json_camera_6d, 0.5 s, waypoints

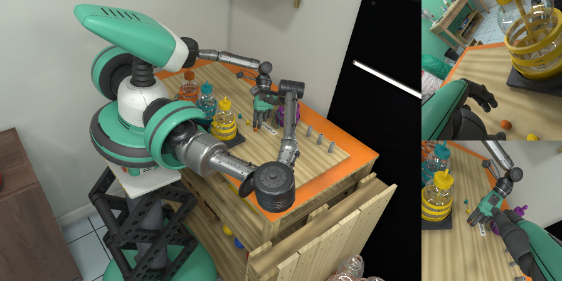R 222 -73 1220, -2 74 67, 8 -66 74, 30, tips 55 104 75, 27 143 97, 4 153 102, -17 145 98, -40 123 86. L 194 -80 1486, -2 75 66, 9 -66 75, 40, tips 15 -19 124, 23 -74 125, 6 -74 125, -10 -40 66, -21 -39 59. Base. Camera 1848, 2 -75 -66
{"right": {"position": [0.222, -0.073, 1.220], "rotation": [-0.996, -0.068, 0.052, 0.084, -0.664, 0.743], "gripper": 0.030, "thumb": [0.055, 0.104, 0.075], "index": [0.027, 0.143, 0.097], "middle": [0.004, 0.153, 0.102], "ring": [-0.017, 0.145, 0.098], "little": [-0.040, 0.123, 0.086]}, "left": {"position": [0.194, -0.080, 1.486], "rotation": [-0.996, -0.072, 0.059, 0.092, -0.656, 0.749], "gripper": 0.040, "thumb": [0.015, -0.019, 0.124], "index": [0.023, -0.074, 0.125], "middle": [0.006, -0.074, 0.125], "ring": [-0.010, -0.040, 0.066], "little": [-0.021, -0.039, 0.059]}, "base": [0.000, 0.000, 0.000]}

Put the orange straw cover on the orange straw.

{"right": {"position": [0.222, -0.073, 1.220], "rotation": [-0.996, -0.068, 0.052, 0.084, -0.664, 0.743], "gripper": 0.030, "thumb": [0.056, 0.104, 0.075], "index": [0.027, 0.143, 0.097], "middle": [0.004, 0.153, 0.102], "ring": [-0.018, 0.145, 0.097], "little": [-0.040, 0.123, 0.086]}, "left": {"position": [0.192, -0.060, 1.508], "rotation": [-0.996, -0.072, 0.059, 0.092, -0.656, 0.749], "gripper": 0.023, "thumb": [0.015, -0.027, 0.124], "index": [0.023, -0.065, 0.125], "middle": [0.006, -0.065, 0.125], "ring": [-0.011, -0.040, 0.066], "little": [-0.021, -0.040, 0.060]}, "base": [0.000, 0.000, 0.000]}
